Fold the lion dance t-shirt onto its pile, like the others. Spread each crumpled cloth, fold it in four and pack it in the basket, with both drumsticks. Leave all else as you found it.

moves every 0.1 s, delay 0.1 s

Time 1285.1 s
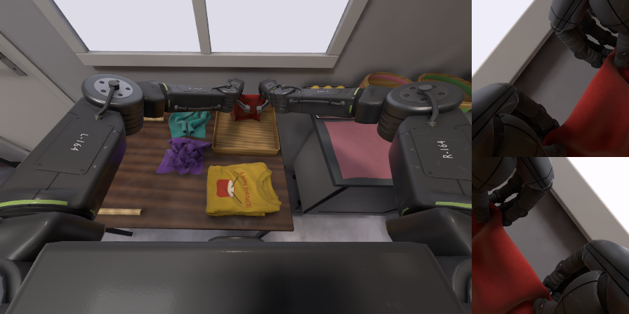C558 R529612394502586551469452582000t515534603i518547605m504546604r489543602l477543592e585554303 L503612395502586551466548419001t513467603i519454606m503453604r490459602l477458592e438556311 E500558

R501510469493500500500 L499510469493500500500e490497499
R501514469492500500500 L500513469492500500500e492499499
R500517470492500500500 L500516470492500500500
R500520472491500500500 L500520472491500500500
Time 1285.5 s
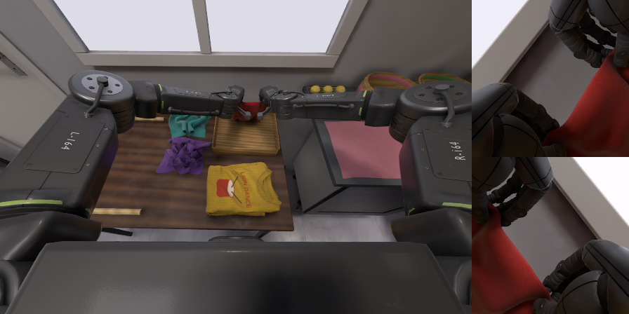C558 R529614386501589546469457585000t515534603i518547605m504546604r489543602l477543592e589553301 L503614387502589546466544417001t513467603i519454606m503453604r490459602l477458592e434554311 E500558

R500522474491500500500 L500523473491500501500
R501524475491500500500e500503500 L500525475490500501500
R500526476491500500500 L500526476491500501500
R500526477491500500500 L499526477491500500500
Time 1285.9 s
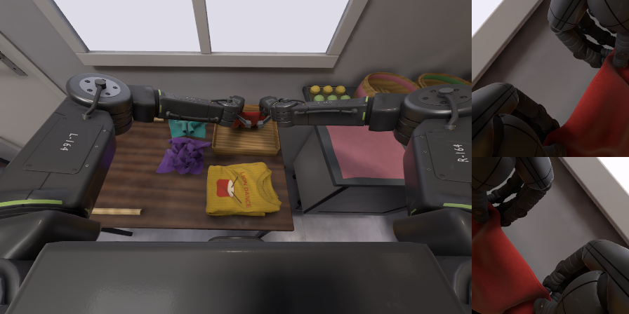C558 R529621377501593537469465589000t515534603i518547605m504546604r489543602l477543592e591554300 L503621377501593537466535413001t513467603i519454606m503453604r490459602l477458592e433555311 E500558

R500526478491500500500 L499527478491500500500
R500526480491500500500 L499526480491500500500e503509500
R500526481491500500500 L500526481491500500500e504508500
R500525483491500500500 L500524483492500500500
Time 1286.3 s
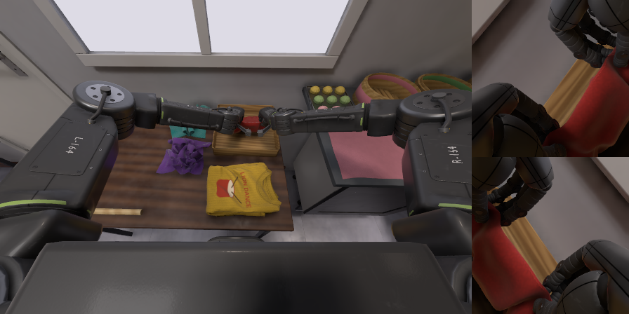C558 R529630370501596528469474591000t515534603i518547605m504546604r489543602l477543592e591556300 L503630371501596528466527410001t513467603i519454606m503453604r490459602l477458592e433559310 E500558

R500523484492500500500 L500523484492500500500
R501520486492500500500 L500521485492500500500
R500519487493500500500 L500520486493500500500
R500517488493500500500 L500517488493500500500
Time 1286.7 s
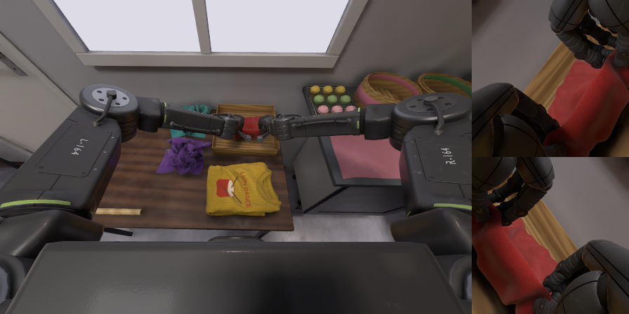C558 R529636366501598520470481593000t515534603i518547605m504546604r489543602l477543592e590558300 L503636366501598521466520408001t513467603i519454606m503453604r490459602l477458592e433561310 E500558

R500515489494500500500e496502502 L500515490494500500500
Re495500503
R500505496 L499505496
hold
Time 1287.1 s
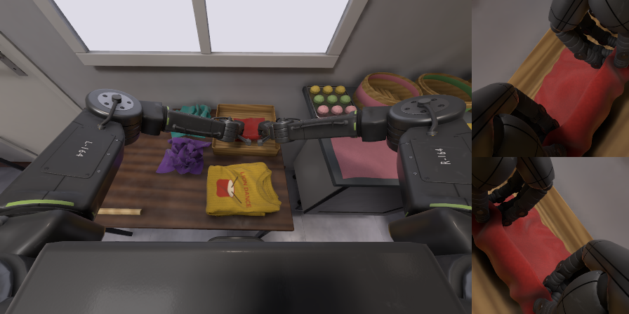C558 R529642362501599513470488594000t515534603i518547605m504546604r489543602l477543592e589559301 L504642363501599513466513407001t513467603i519454606m503453604r490459602l477458592e434563310 E500558

hold
hold
hold
R500501498498500501500t499509496i499494497m500498499r500501500l499502500 L499501499497500500500t501489496i498508497m500502499r500498501l500497500
R500502498495500501500t498497500i500504500m500507501r500511501l498509501 L499502499495500501500t500502500i499496500m500493501r500492501l498489502
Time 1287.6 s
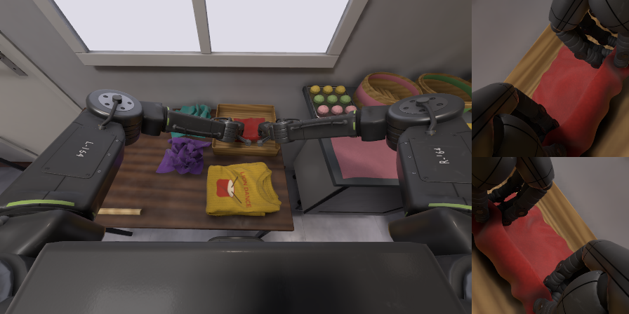C558 R529643362501599512470489595000t515534603i518547605m504546604r489543602l477543592e589559301 L503643362501599512466512407001t513467603i519454606m503453604r490459602l477458592e434563310 E500558

R500503498493500501500t497482502i500516501m500518501r500519501l498518501 L499503498493500501500t500517501i499483500m500485501r499478501l499478501
R500502498492500500500t497476502i500518500m500515500r500520500l500520500e492496505 L500502498492500501500t500522502i499484500m500481501r500476499l501477500
R499501498492500500500i500516500m500513500r501513499 L500501498492500500500t500520501i499482499m500487500e505500501
R499500498492500500500m500507500r501508499l501509499e495498503 L500500498492500500500t500510500i500491499m500493499
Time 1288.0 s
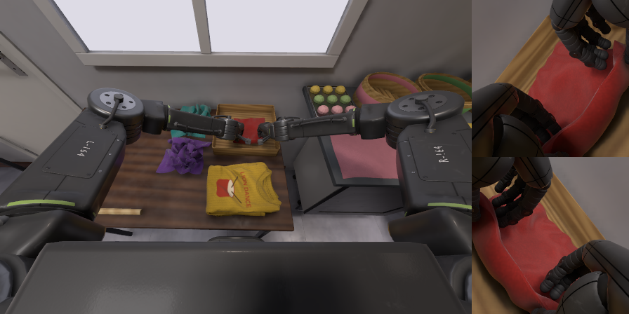C558 R529644361500600508470493595019t513526604i518556606m504558605r489557603l475556593e588558302 L503644362500600507466507406018t513475604i518445606m503443605r489444603l475442594e435562310 E500558

R499500497492500501500i500503500l501506499 L500500497492501500500i500495500m500498500l500497499
R499500497492500501500e495499503 L500500497492500500500
R500499496492500500500e496499502 L500499496492500500500e502502500
R500499496491500500500e496499502 L500499496492500500500e500505499
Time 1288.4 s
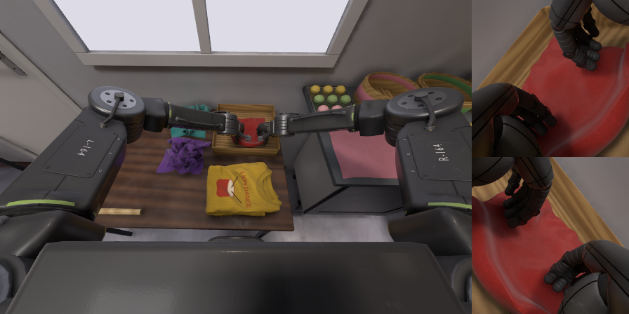C558 R529644360499600498470502595044t512511604i517568605m504567605r490568602l477569592e587557302 L503644361500600498465498406044t513489604i518432605m503433605r490432602l477431592e436562311 E500558

R500499495491500500500 L500499495492500500500e500507499
R499499496492500500500 L500499495492500500500e501507499
R499499497494500500500 L499500496494500500500
hold
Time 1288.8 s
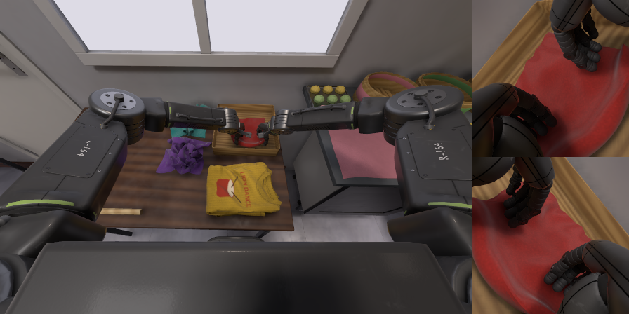C558 R529644359499599489470511595044t512511604i517568605m504567605r490568602l477570591e586556303 L503644360499599489465490407044t513489604i518432605m503433606r490432602l477430592e436563310 E500558

hold
hold
hold
L500499499
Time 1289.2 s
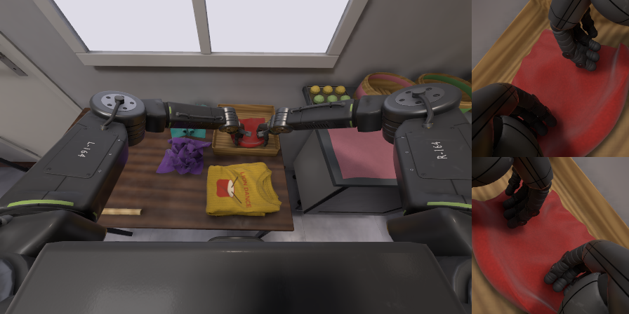C558 R529644359499599486470513594044t512511604i517568605m504567605r490568602l477570591e585555303 L503644359499599486465487407044t513489604i518432605m503433606r490432602l477430592e436564310 E500558

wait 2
R500492499501500500500 L500489499
R500485499 L500478499501500501500
R500476499502500500500 L499466499502500501500
R500470498 L498459498503500501500
R500465498502500500500 L496454497504500501500
